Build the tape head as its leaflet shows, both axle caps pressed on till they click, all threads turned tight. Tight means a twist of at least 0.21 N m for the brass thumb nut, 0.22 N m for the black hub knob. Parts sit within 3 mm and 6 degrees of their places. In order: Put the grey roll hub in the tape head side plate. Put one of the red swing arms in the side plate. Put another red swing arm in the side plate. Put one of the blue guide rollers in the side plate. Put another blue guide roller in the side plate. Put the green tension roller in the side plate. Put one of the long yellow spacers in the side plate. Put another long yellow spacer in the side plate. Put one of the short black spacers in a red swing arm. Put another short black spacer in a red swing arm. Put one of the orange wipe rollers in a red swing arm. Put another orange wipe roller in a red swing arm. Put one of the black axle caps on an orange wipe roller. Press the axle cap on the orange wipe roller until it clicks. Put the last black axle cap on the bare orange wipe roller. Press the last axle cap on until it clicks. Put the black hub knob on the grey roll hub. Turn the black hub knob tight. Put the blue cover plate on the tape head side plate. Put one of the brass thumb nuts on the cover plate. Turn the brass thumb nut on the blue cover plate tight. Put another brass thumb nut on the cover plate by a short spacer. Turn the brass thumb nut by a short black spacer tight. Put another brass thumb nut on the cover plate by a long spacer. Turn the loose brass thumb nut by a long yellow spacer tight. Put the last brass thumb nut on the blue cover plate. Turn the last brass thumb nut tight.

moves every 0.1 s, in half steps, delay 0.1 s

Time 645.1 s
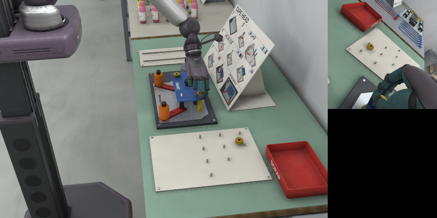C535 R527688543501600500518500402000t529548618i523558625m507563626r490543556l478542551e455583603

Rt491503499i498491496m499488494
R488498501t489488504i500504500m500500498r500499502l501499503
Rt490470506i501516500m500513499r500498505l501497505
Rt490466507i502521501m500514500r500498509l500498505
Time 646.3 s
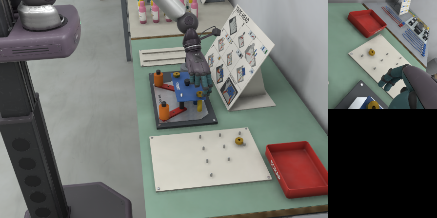C535 R528682540500600500532500405055t515512624i524581626m506581625r490540566l478539559e456576601

R530498448500450500500
R529500450501450498500
R529504450501452498500
R529506450501452498500
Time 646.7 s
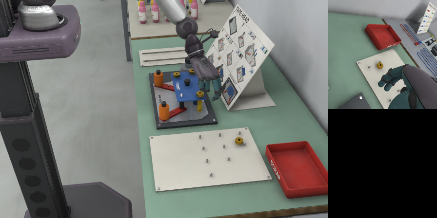C535 R533682532499600500557500418054t515512624i524581626m506581625r490540566l478539559e464569592

R529508450500452500500
R529508450500452500500
R529510450500452500500
R529510450501452498500
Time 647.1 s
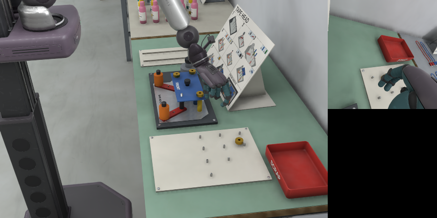C535 R538684524499600500578501437054t515512624i524581626m506581625r490540566l478539559e474562575

R529512450501452498500
R528512452501450498500
R528514452501450498500
R528516452503452499500e516502340
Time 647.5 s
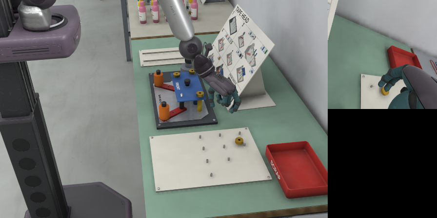C535 R543686516499600499593500462054t515512624i524581626m506581625r490540566l478539559e482558551

R528516452503452499500e505512335
R526518452502452501500e493520323
R525520454501452498500
R524520456503454499500
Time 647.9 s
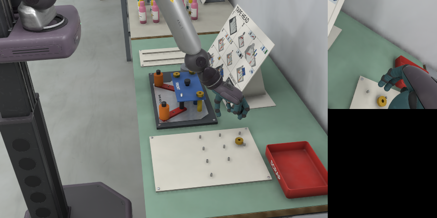C535 R548689509499600500599501486054t515512624i524581626m506581625r490540566l478539559e483559525

R521522461503458499500
R520520463500462500500
R520516463498466499500e402638306
R520516463499468497500e404652346
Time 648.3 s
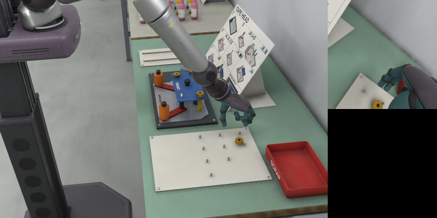C535 R552694503499600500599501515054t515512624i524581626m506581625r490540566l478539559e475569491

R518522467501470498500e420650400
R511532476503474499500
R504534488
R499532497
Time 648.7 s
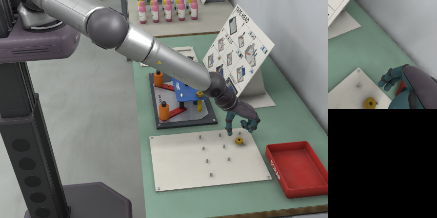C535 R556698497500600500595500532054t515512624i524581626m506581625r490540566l478539559e461593470

R497522501
R498514504
R499504502
hold
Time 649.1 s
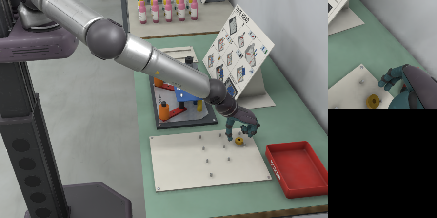C535 R556702496500600500594500533054t515512624i524581626m506581625r490540566l478539559e459600470

hold
hold
hold
R498498504
R497498505
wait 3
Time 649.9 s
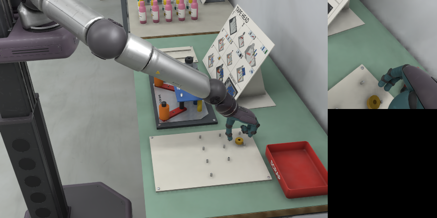C535 R556702497500600500594500533054t515512624i524581626m506581625r490540566l478539559e460600470

R497510501t500503500i500496500m500496500
R497522501t500512500i500488500m500488500
R497528501i500488500m500488500
R497524501t500511500i500487500m500488500
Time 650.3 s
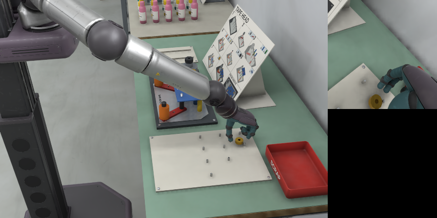C535 R556704497500600500594500533040t515518625i524574626m506574625r490540566l478539559e460601470

R497516501t500510500i500494500m500495500
R497510501t500503500i500494500m500495500
Rt500504500m500496500
Rt500503499i500497499m500498499
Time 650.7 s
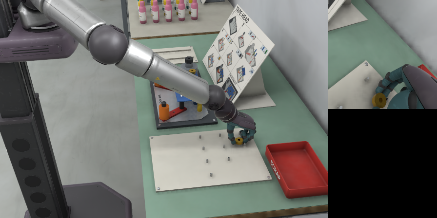C535 R556707497500600500594500533023t515527625i524565626m506566626r490540566l478539559e460604471

Rt501510497i499496498m500497498r500500497l501500498
R497498501t501512496i499495498m500496498
R496486503500508500500t501511497r500500497l501501497
R493472508500516500500t501512497i499494498m499494498r500500497
R485462519500524500500i499493498r500500497l501500498
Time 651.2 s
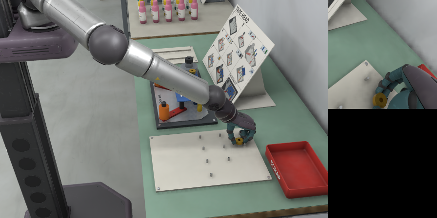C535 R555707497500600500595500532020t515529624i524564625m507565625r490540563l479539557e460604471

R475462530500528500500t501514496i499492498m500493497r500500497l500500498
R467462537500530500500t501516495i499491498m500492497r500500497l500500498
R456458544500532500500t501517495l500500498
R446450550500534500500r500501497l500501498e581364712
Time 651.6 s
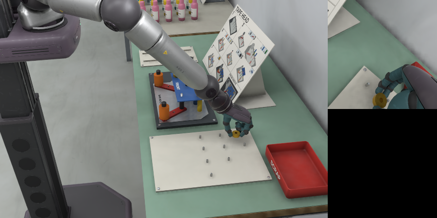C535 R552702501500600500598500518019t515529624i524563625m506565625r490540560l479540554e471581482

R436446559498538499500t502515496i498493498l500501498e553392710
R424446570497542501500e527412708
R412450582497544501500t502513497m500493498r500501499l500501498e507428715
R405454592497546501500t501512497i499494498m500494498e487442713
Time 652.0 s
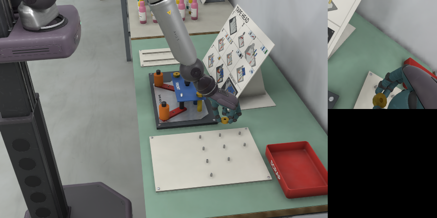C535 R543693511501600501600499497019t515530624i523563625m506564625r490541557l478541552e482560517

R400458596497548501500r500501499e468454708
R399462598499548502500t501511497i500495498m500495498r500501499e449466704
R398468597499548502500t501510497e432476697
R402476593499548502500r499501499e417490692
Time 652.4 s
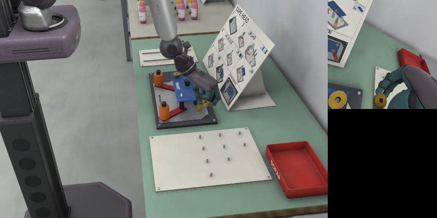C535 R527685527501600500595499470020t515529624i524563625m506564625r490542556l478542551e479551551

R411484586499546502500t501511497i499495499e406506679
R425498571501538503500t501512497i499494499e410520654
R444510554500528504500t501513497m500494498e426532621
R463516530500518504500e455532576
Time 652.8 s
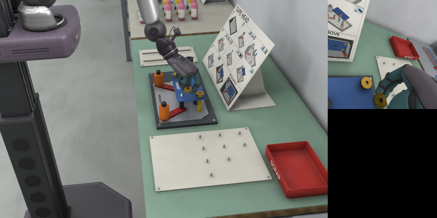C535 R513682542502600500584499446020t515529624i524563625m506564625r489543556l478542550e465550581

R482516513t501512497
Rt501510497i499495498m499495498
Rt501509497
Ri499496499m500496499
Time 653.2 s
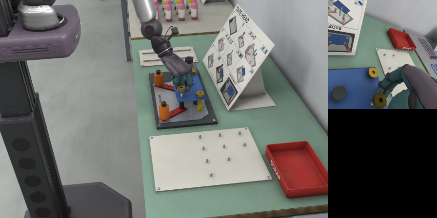C535 R509684546500600500580500439020t515529624i524563625m507565625r489543556l478542550e459554590

hold
Rt501513497i499494499m500494498
Ri499493498
Rt501513497i499492498m499492497
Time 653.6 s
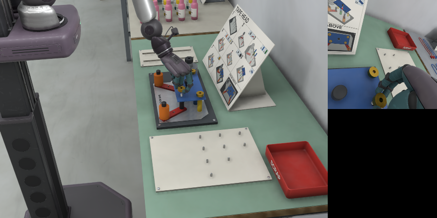C535 R509684546500600500580500440020t515529624i524563626m507565625r489543556l478542550e459554591

Rt501512497i499493498m500493497
R498500495t501511497m500494498
R499500493t501510497i499495498
Rt501509498
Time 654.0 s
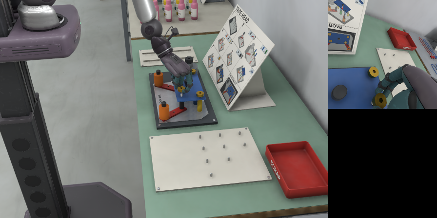C535 R509684546500600500580500440019t515529624i524562626m507564625r489543556l478542550e459554590

Ri499496499m500495498
hold
Rt501511497
Rt501510498
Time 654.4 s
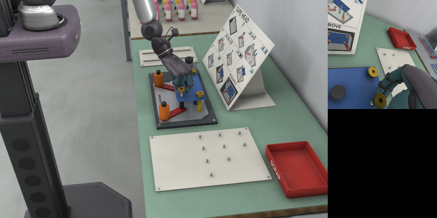C535 R509685545500600500580500440020t515529624i524563625m507564625r489543556l478542550e460554590

R498500499
R500504500
R500508500499500497500t500508498m499496499
R501510498
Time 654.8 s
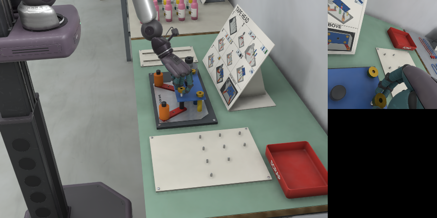C535 R509685545500600500580500440020t515529624i524563626m507564625r489543556l478542550e460555590

R499512497t500507498i499496499l500500501
R499512497500500500500r500500501
R496512495499518502500l501500501
R496508495499546502500
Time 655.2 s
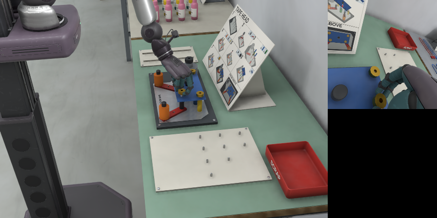C535 R509687545501600500580499440020t515528624i524563626m506564625r489543556l478542551e461557591

R496502498500570500500e366648644
R499498502501570498500t500509498
R499498502501548498500t501510498
R500498500i499494498m500496498
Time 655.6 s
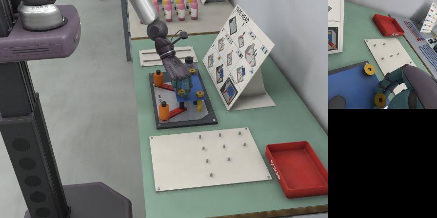C535 R509688545500600500558500418020t514529624i524563626m506564625r490543557l478542551e445575609

Rm500495498r500501499
Rt503508498
Ri499495498l500500499
Rt502507499i499496499m500496499
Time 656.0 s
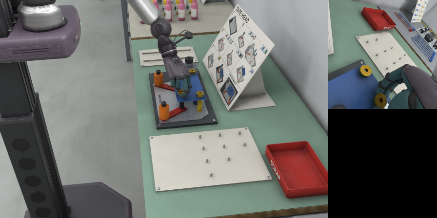C535 R509688545500600500549500413020t514529624i524563625m506564625r490543556l478542551e440581612

Rt501503500i499498500m500499500l500500501
Rt500499500i500501500m500501500l500500501
Rt500497500i500503500m500503500
Rt500495500i500505500m500505500
Rt501492500i500510500m500508500r500498504l500500501
Rt501494500i500508500r500499504l501498505
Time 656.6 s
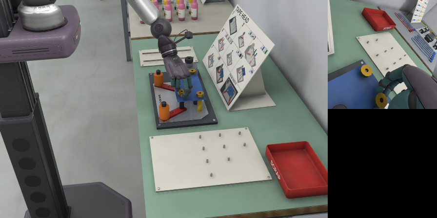C535 R509688546500600500549500413028t514525624i524567626m506569626r490543556l478542552e440581612

Ri500504500m500503500r500499504l501499503
Rr500497504l501498505
Ri499500500r500498504l501499504
R499498497r500499505
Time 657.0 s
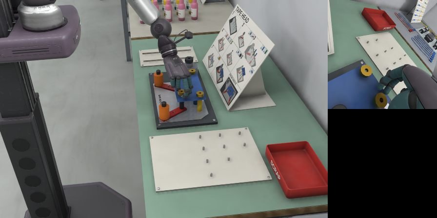C535 R509688545500600500549500413038t514520624i524573626m506574626r490540562l478540557e440581612

R511496492r500500502
R525494486r500500502l500500501
R536496479
R539498473
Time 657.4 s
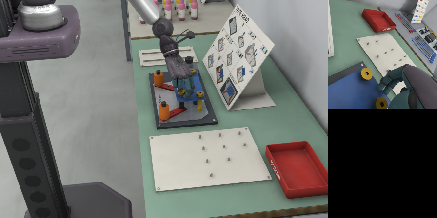C535 R512687544500600500549500413039t514520624i523574626m506574626r490540566l479539559e441581612

R532498462t501502500
R515498451
R489498449t499506500
R465500456t497506499
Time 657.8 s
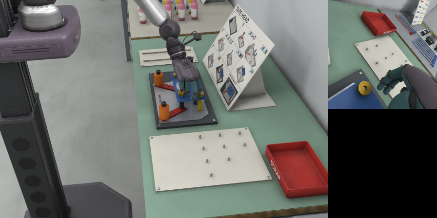C535 R517687539500600500549500413042t518517625i523574626m506574626r490540566l479539559e448581608

R448500479t494505499
R443500505t492500499
R458500532t493497500
R479500543t497495501
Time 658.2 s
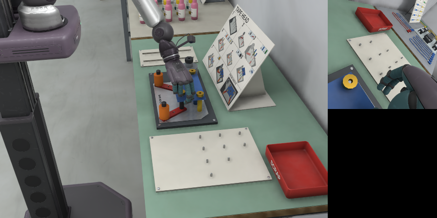C535 R510687536500600500549500413032t514526623i523574626m506574626r490540566l479539559e450576605

R509500543t499495501
R531500535t502496501e473538520
R546500516t504497500e497536505
R547500493t506500500e518526492
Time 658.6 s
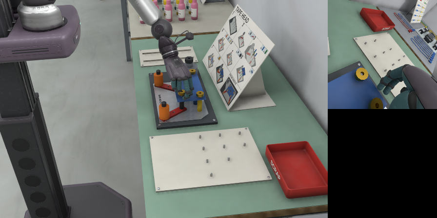C535 R511687543500600499549500413041t509517624i523574626m506574626r490540566l479539559e443579610

R536498467t507503500
R518498450t505507500
R490498447t502507500
R466498454t499507499
